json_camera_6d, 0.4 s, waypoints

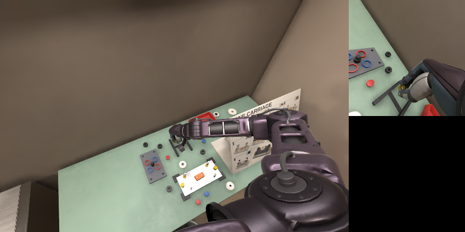R 5 115 738, 1 62 79, -73 -54 43, 8, tips 11 25 105, 20 45 106, 5 46 105, -8 34 50, -18 34 45. Base. Camera 758, 0 -62 -78
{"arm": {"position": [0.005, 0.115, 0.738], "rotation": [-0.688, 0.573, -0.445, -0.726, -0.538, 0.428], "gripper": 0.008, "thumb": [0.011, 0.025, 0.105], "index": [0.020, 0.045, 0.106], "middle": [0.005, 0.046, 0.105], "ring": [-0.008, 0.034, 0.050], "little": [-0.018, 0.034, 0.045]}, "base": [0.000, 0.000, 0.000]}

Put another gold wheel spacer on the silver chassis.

{"arm": {"position": [0.129, 0.190, 0.679], "rotation": [-0.686, 0.572, -0.450, -0.728, -0.533, 0.431], "gripper": 0.000, "thumb": [0.013, 0.034, 0.102], "index": [0.019, 0.041, 0.104], "middle": [0.005, 0.044, 0.103], "ring": [-0.008, 0.035, 0.050], "little": [-0.018, 0.034, 0.045]}, "base": [0.000, 0.000, 0.000]}
